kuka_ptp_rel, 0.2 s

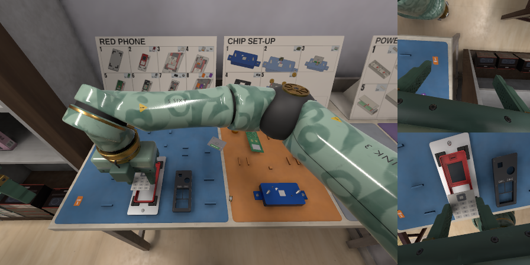R joints 96 -13 -86 89 -134 117 62, 354 142 82, 0 0 -100, 1 -100 0, 43. L joints 139 102 -116 136 141 -130 74, 307 411 120, -1 0 -100, 17 99 -1, 110. Torso joints 266. Base. Head 0 48. Camera 175 1 448, 67 0 -74, 0 -100 0

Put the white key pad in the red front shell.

R: PTP_REL {A1 -2.34, A2 -0.58, A3 -1.81, A4 -0.63, A5 -1.24, A6 -1.90, A7 1.00}
R: GRIP(40.4)
L: PTP_REL {A1 0.02, A2 0.10, A3 -0.06, A4 -0.13, A5 -0.08, A6 0.01, A7 -0.21}
